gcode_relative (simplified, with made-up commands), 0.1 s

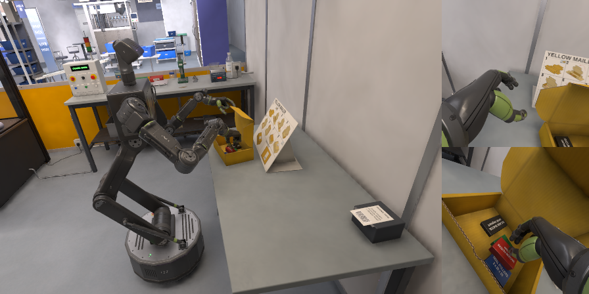R 513 -39 848, 11 7 -99, 82 55 13, 11, tips 15 34 124, 24 60 125, 7 60 125, -10 40 67, -21 39 60. L 553 244 965, 50 -59 -64, -85 -46 -25, 60, tips 15 -9 124, 24 -84 125, 6 -84 125, -10 -40 66, -22 -39 60. Base. Camera 286 -1303 1530, 11 88 -47, 98 -16 -8

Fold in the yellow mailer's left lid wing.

T1 G91 G1 X-0.4 Y0.2 Z0.3 A0.0 B0.0 C0.0 S14.9
T2 G91 G1 X21.7 Y0.3 Z-4.0 A0.4 B0.2 C0.0 S60.0
